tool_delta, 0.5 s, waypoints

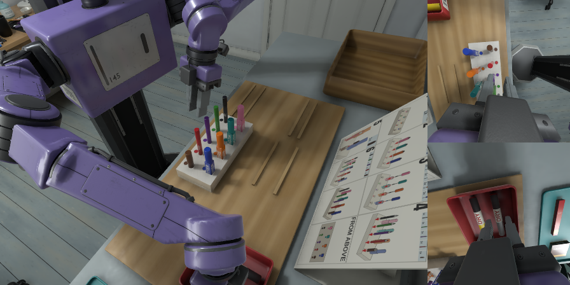R -25 545 132, 0 100 0, -51 0 -86, 29. L -74 429 503, -19 96 -18, -69 0 72, 25. Base. Camera 610, -6 74 67, 100 7 0

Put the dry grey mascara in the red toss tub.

R443531395500500501500 L477538481499500500500 B500500500
